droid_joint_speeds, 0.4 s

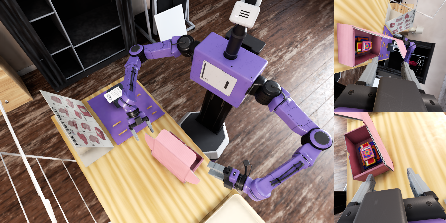R joints 59 56 117 99 -60 -67 -23, 556 -145 952, 20 68 -71, 95 -30 -2, 80. L joints 87 77 84 97 2 -70 14, 513 237 1048, 14 -94 -31, -3 -31 95, 58. Torso joints 759. Base. Camera 841 223 2000, -39 -30 -87, -63 77 2

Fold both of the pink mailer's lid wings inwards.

[0.01, 0.00, 0.00, 0.01, 0.01, -0.01, 0.01, 0.15, -0.03, -0.01, 0.08, -0.06, -0.64, -0.04, -1.05, 0.15, -0.008, 0.000, 0.000, 0.000]
